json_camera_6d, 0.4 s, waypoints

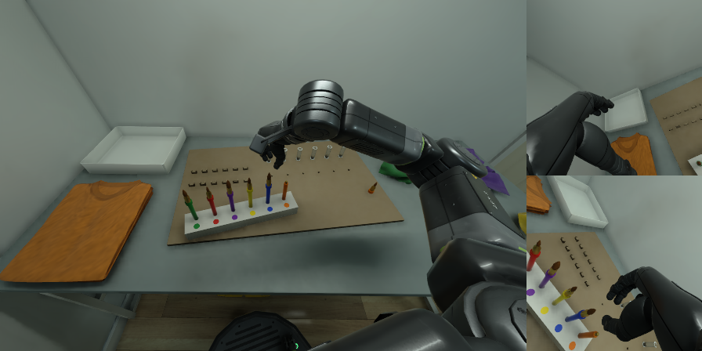R 23 -41 500, 5 61 79, -56 -64 52, 24, tips 15 27 124, 24 66 126, 7 67 125, -10 41 64, -21 39 58. L -296 -260 248, -1 69 72, 29 69 -66, 96, tips 15 12 123, 21 -106 124, 4 -106 125, -13 -107 122, -28 -104 102. Base. Head -17 44. Camera 1376, 1 -69 -72
{"right": {"position": [0.023, -0.041, 0.500], "rotation": [-0.828, 0.468, -0.309, -0.558, -0.644, 0.523], "gripper": 0.024, "thumb": [0.015, 0.027, 0.124], "index": [0.024, 0.066, 0.126], "middle": [0.007, 0.067, 0.125], "ring": [-0.010, 0.041, 0.064], "little": [-0.021, 0.039, 0.058]}, "left": {"position": [-0.296, -0.260, 0.248], "rotation": [0.956, -0.204, 0.212, 0.294, 0.692, -0.659], "gripper": 0.096, "thumb": [0.015, 0.012, 0.123], "index": [0.021, -0.106, 0.124], "middle": [0.004, -0.106, 0.125], "ring": [-0.013, -0.107, 0.122], "little": [-0.028, -0.104, 0.102]}, "base": [0.000, 0.000, 0.000], "head": [-0.298, 0.763]}

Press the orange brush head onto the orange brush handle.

{"right": {"position": [0.096, -0.094, 0.466], "rotation": [-0.828, 0.467, -0.309, -0.558, -0.643, 0.525], "gripper": 0.025, "thumb": [0.016, 0.027, 0.124], "index": [0.024, 0.066, 0.126], "middle": [0.007, 0.067, 0.125], "ring": [-0.010, 0.040, 0.066], "little": [-0.021, 0.039, 0.060]}, "left": {"position": [-0.295, -0.260, 0.248], "rotation": [0.956, -0.204, 0.213, 0.294, 0.692, -0.659], "gripper": 0.096, "thumb": [0.015, 0.012, 0.123], "index": [0.021, -0.106, 0.124], "middle": [0.004, -0.106, 0.125], "ring": [-0.013, -0.107, 0.122], "little": [-0.028, -0.104, 0.102]}, "base": [0.000, 0.000, 0.000], "head": [-0.299, 0.763]}
